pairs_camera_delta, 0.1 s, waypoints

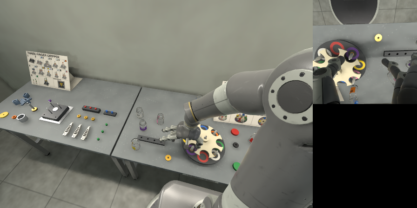R 153 211 752, -1 66 75, -95 -24 20, 109, tips 0 -71 176, 30 124 157, 0 61 178, -30 124 157. Base. Camera 855, 0 -67 -75

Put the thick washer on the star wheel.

position x=-78 y=+75 z=+41 rotation rx=-0.4 ry=+0.3 rz=+0.8 grip=-36 thumb thumb_x=+0 thumb_y=+16 thumb_z=-1 index index_x=+0 index_y=+0 index_z=+0 middle middle_x=+0 middle_y=-23 middle_z=-14 ring ring_x=+0 ring_y=-1 ring_z=+1 | base forward=+0 left=+0 turn_left=+0.0
